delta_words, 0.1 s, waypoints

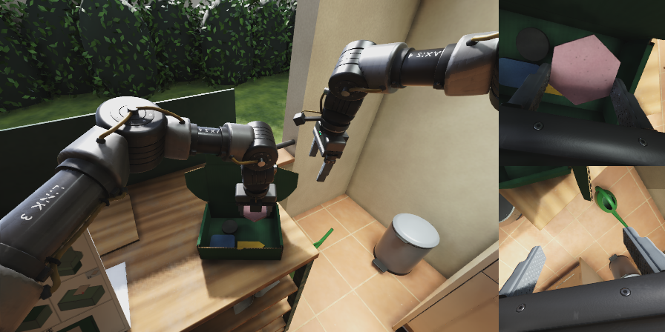R 195 391 489, -9 99 7, 1 -7 100, 95. L 17 538 437, 0 98 18, 100 1 -1, 72. Base. Head 3 39. Camera 1510, 0 63 78, 100 0 0

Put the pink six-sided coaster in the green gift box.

R left 2 up 1 tipaway 0 L left 3 tipaway 0 close 10 B500500499 E495500
